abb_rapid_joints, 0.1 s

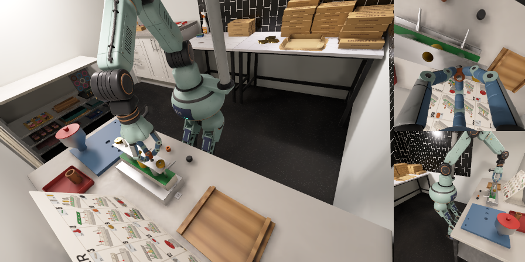R joints -29 27 92 -5 54 -51, 449 254 981, 0 0 -100, 12 99 0, 16, tips 0 -15 146, 13 8 146, -15 9 146. Torso joints 270. Base. Camera 616 687 1397, -52 -56 -65, -62 77 -17
MoveAbsJ [-29.2,26.5,92.4,-5.0,54.3,-51.3], vmax, fine, tool0;
g_MoveTo 15.7;
Set_thumb [0.0,-14.6,146.4];
Set_index [13.2,7.8,146.0];
Set_middle [-15.2,8.7,146.0];
Set_torso [270.1];
Set_base [0.0,0.0,0.0];

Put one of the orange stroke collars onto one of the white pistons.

MoveAbsJ [-29.2,27.0,92.8,-5.1,53.4,-51.2], vmax, fine, tool0;
g_MoveTo 0.9;
Set_thumb [0.0,-3.8,141.5];
Set_index [0.3,0.2,138.2];
Set_middle [-1.5,0.9,138.2];
Set_base [0.0,0.1,0.0];
